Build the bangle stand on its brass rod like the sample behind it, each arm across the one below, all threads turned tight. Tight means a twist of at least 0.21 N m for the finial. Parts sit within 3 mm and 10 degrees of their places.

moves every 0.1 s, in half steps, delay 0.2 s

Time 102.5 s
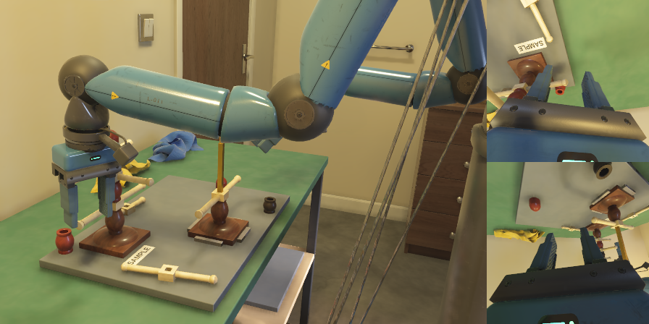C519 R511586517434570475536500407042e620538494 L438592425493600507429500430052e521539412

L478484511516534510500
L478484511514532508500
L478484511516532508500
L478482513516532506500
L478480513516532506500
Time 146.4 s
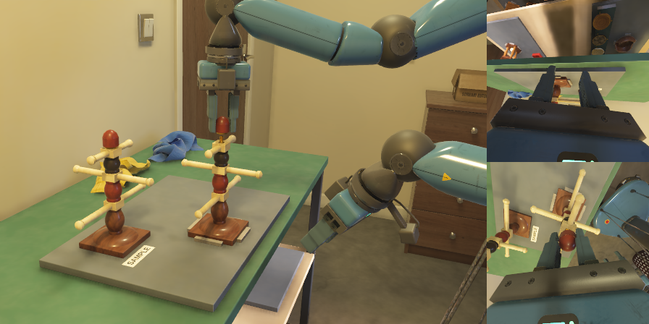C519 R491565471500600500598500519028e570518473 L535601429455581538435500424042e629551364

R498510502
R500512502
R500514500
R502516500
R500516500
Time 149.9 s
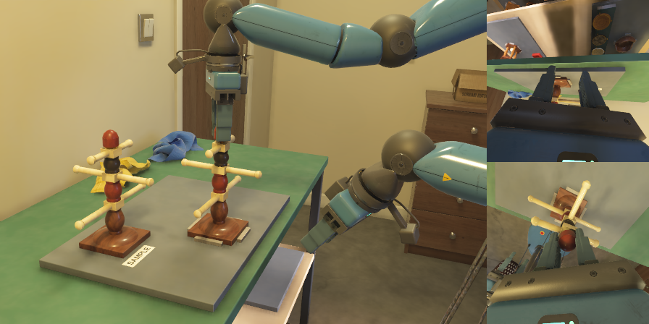C519 R491568471500600499475501597028e570518474 L535601429455581538435500424042e629551364

hold
hold
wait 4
R500498498
hold
hold
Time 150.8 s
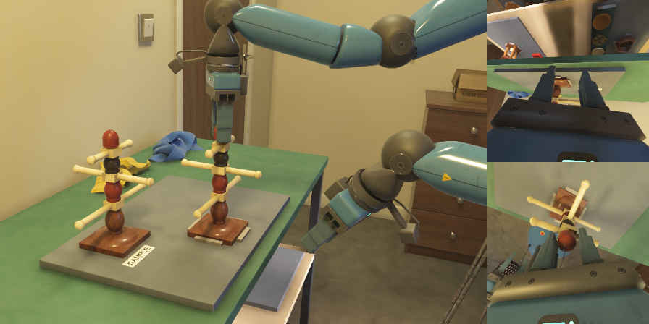C519 R491569472500600500475500597037e570519474 L535601429455581538435500424042e629551364

hold
R500500500500456500500
R500500500500410500500
R500500500500394500500
R500500500500392500500
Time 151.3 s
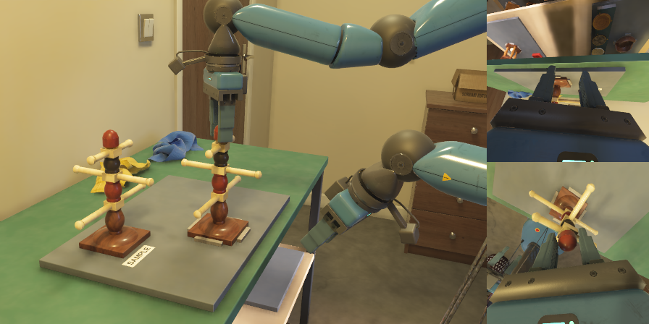C519 R491569471500600500463500593037e570518474 L535601429455581538435500424042e629551364

R502500500500392500500
R502498500500392500500
R500498500500392500500
R500500500500392500500
R500500500500392500500
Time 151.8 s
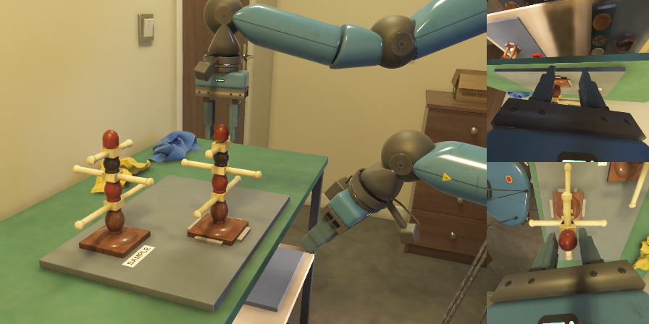C519 R491568471500600500400500507037e570519473 L535601429455581538435500424042e629551364

R500500500500392500500
R500498500500392500500
R500500500500394500500
R500500500500394500500
R502500500500392500500
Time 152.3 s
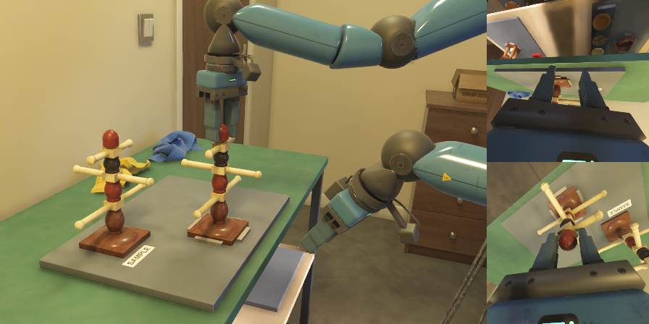C519 R491568471500600500442500418037e570519473 L535601429455581538435500424042e629551364

R502500500500392500500
R500500500500392500500
R500498500500392500500
R500498500500392500500
R500500500500392500500
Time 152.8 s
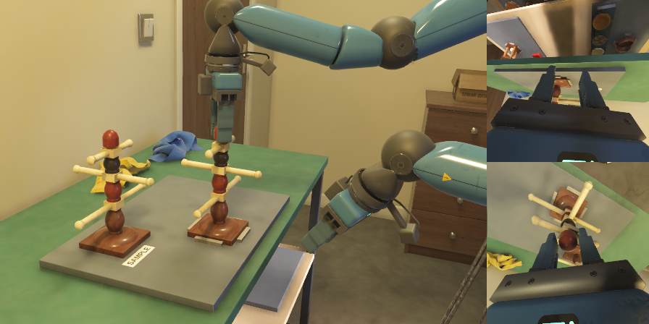C519 R491569471500600500540500408037e571519473 L535601429455581538435500424042e629551364

R500500498502392500500
R500500498502392500500
R500500500500392500500
R500498500500394500500
R500498500500392500500
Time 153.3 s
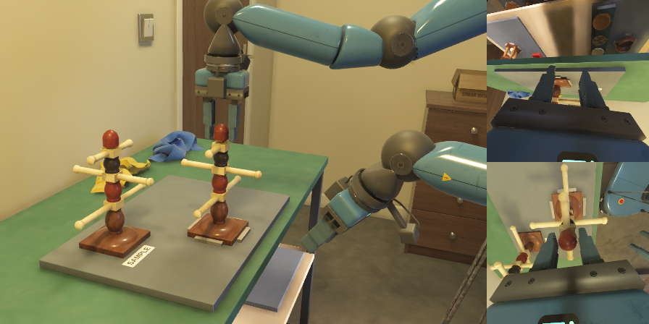C519 R491569471500600500599500486037e570519473 L535601429455581538435500424042e629551364

R500500500500392500500
R500500500500392500500
R500498500500392500500
R500498500500400500463
R500500500500434500500
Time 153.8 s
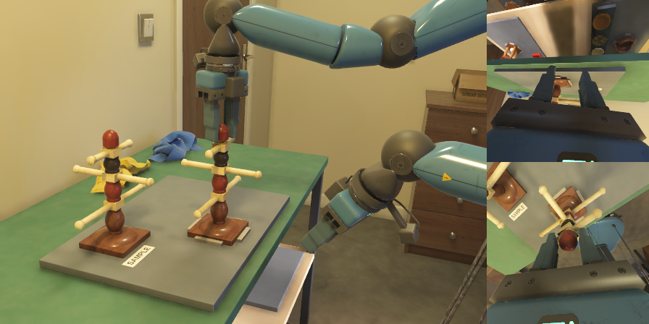C519 R491568471500600500563500577037e570519473 L535601429455581538435500424042e629551364

R500500500500472500500
R502500500500492500500
hold
hold
hold
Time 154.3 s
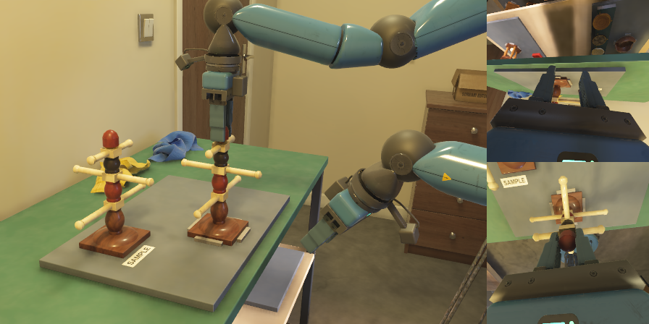C519 R491568471500600500527500596028e570519473 L535601429455581538435500424042e629551364

hold
R500498498500546500500
R500500498500592500500
R500500498500608500500
R500500500500608500500
R500500500500608500500
R500500500500608500500
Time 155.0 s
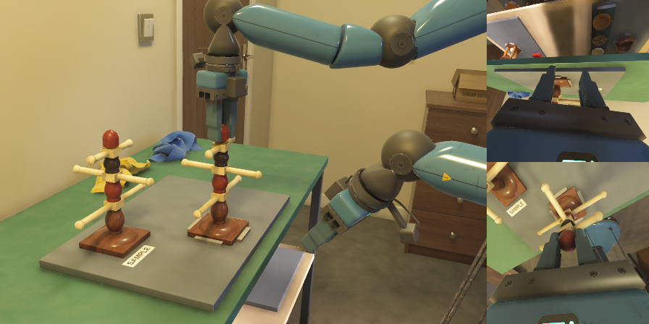C519 R491568471500600500573500568028e570518473 L535601429455581538435500424042e629551364

R500500500500608500500
R500500498500608500500
R500500498500608500500
R500500500500608500500
R500500500500610500500
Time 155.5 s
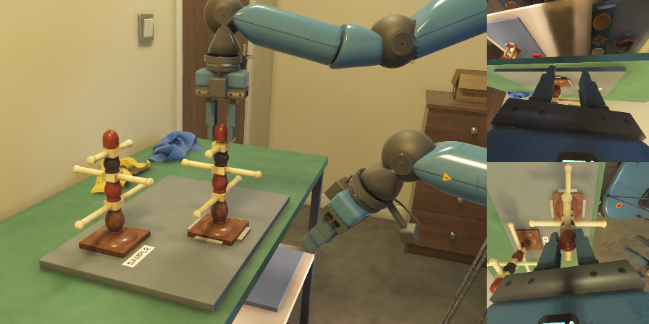C519 R491569471500600500596500473028e570519473 L535601429455581538435500424042e629551364

R498500500500610500500
R498500500500608500500
R500500500500608502500
R500500500500608502500
R498500500500608500500
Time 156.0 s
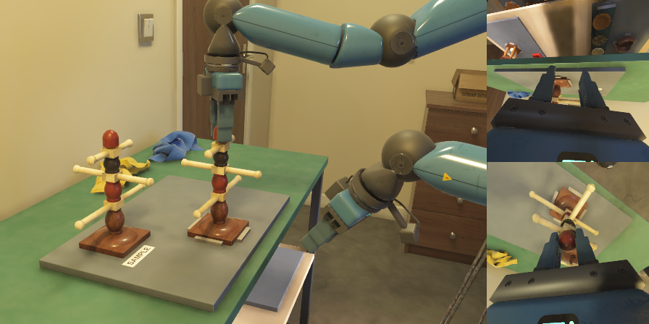C519 R491569471501600500527500404028e570518473 L535601429455581538435500424042e629551364

R498500500500610500500
R500500500500610502500
R500500500500608502500
R498500500500608500500
R498500500500608500500
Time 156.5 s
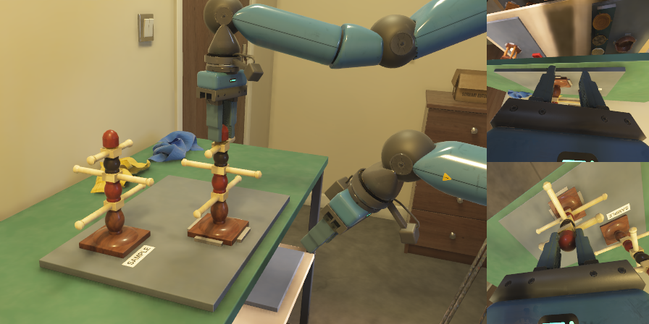C519 R491569471500600500431500428028e570519473 L535601429455581538435500424042e629551364

R500500500500608500500
R500500500500610500500
R500500500500610500500
R500500500500608500500
R500500500500608500500
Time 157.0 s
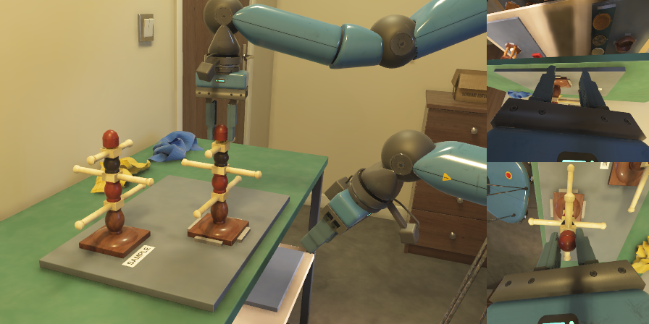C519 R491569471500600500401500511028e570519473 L535601429455581538435500424042e629551364

R500500500500610500500
R500498500500600500510
R500498500500562500509
R500498500500522500500
hold
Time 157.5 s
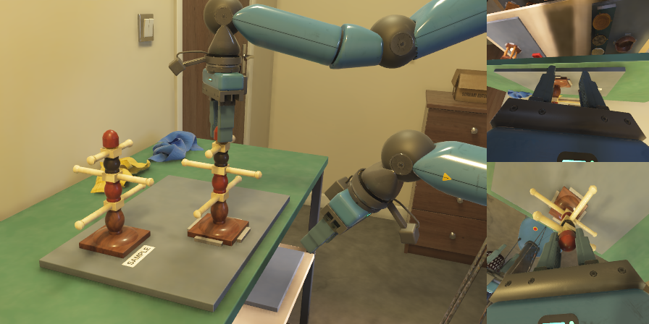C519 R491569471500600500466500594028e570519473 L535601429455581538435500424042e629551364

hold
hold
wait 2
R500500500500456500500
R500500498500410500500
R500500498500394500500
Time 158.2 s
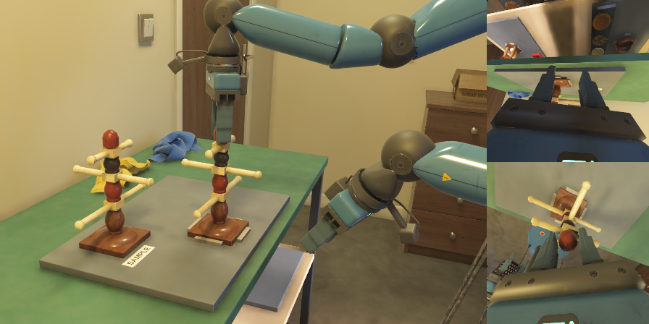C519 R491569471500600500475500597037e570518473 L535601429455581538435500424042e629551364

R500500500500392500500
R502500502500392500500
R502498500500392500500
R500500500500392500500
R500500500500392500500
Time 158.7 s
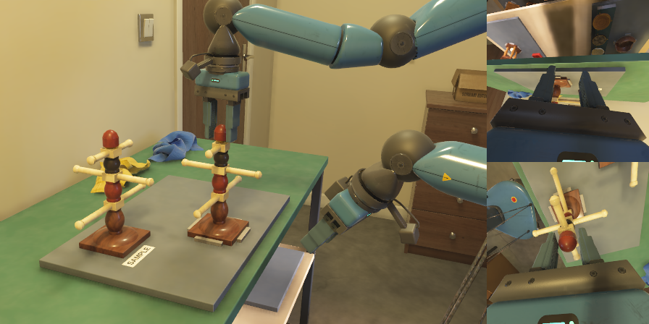C519 R491569471500600500411500546037e570519473 L535601429455581538435500424042e629551364

R500500500500392500500
R500500500500392500500
R500500500500392500500
R500498500500394500500
R502498500500394500500
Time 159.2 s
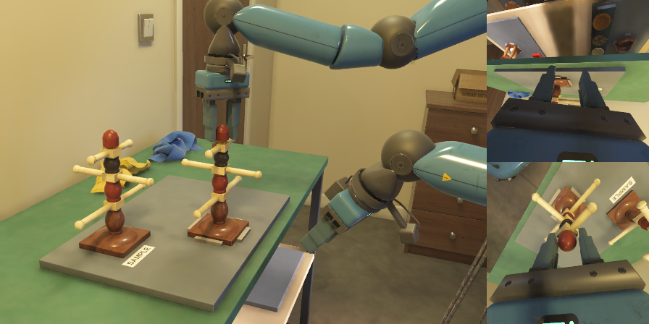C519 R491569471500600500415500448037e570519473 L535601429455581538435500424042e629551364

R502498500500392500500
R500500500500392500500
R500500500500392500500
R500500500500392500500
R500500500502392500500
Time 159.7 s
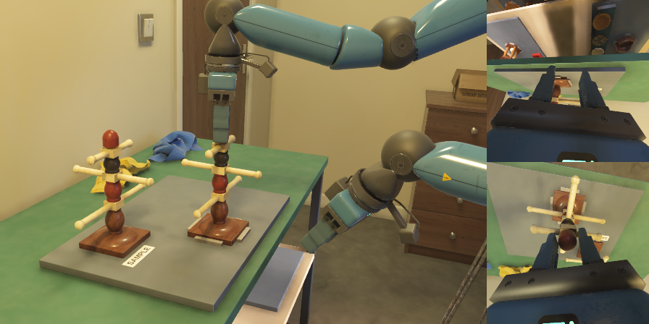C519 R491569471500600500510500400037e571519473 L535601429455581538435500424042e629551364

R500500500502392500500
R502500500500392500500
R500498500500392500500
R500498500500392500500
R500500500500392500500
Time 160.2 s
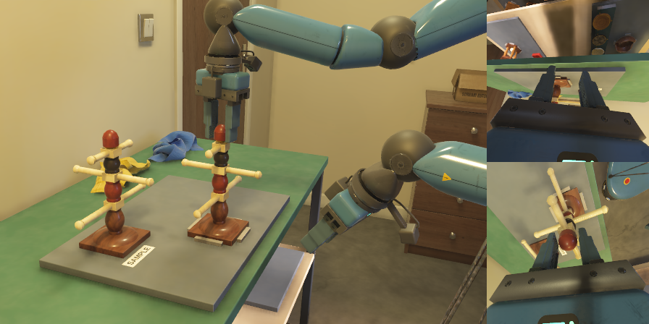C519 R491569471500600500585500448037e571519473 L535601429455581538435500424042e629551364

R500500500500392500500
R500500500500392500500
R500498500500392500500
R502500500500394500500
R502500500500400500463
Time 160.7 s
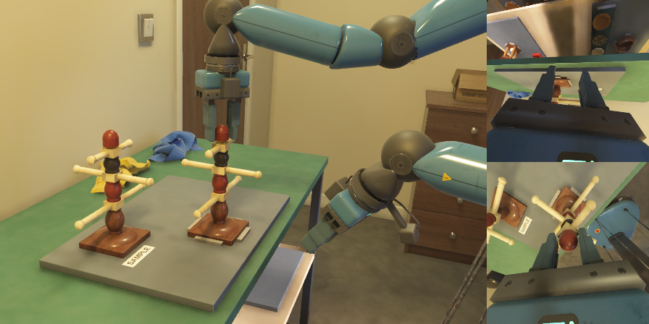C519 R491569471500600500584500554037e570519473 L535601429455581538435500424042e629551364

R500500500500434500500
R500498500500470500500
hold
hold
hold
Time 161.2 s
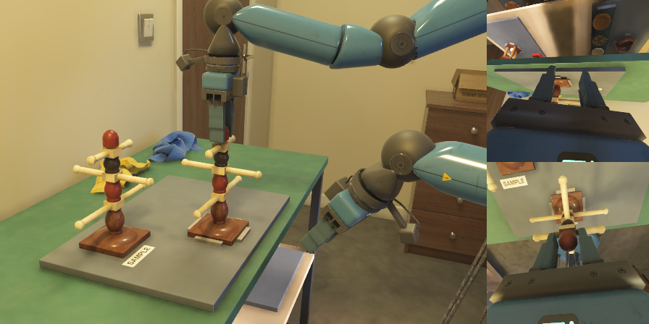C519 R491569471500600500528500596037e570519473 L535601429455581538435500424042e629551364

hold
hold
R500500500500546500500
R500500500500592500500
R500500500500608500500
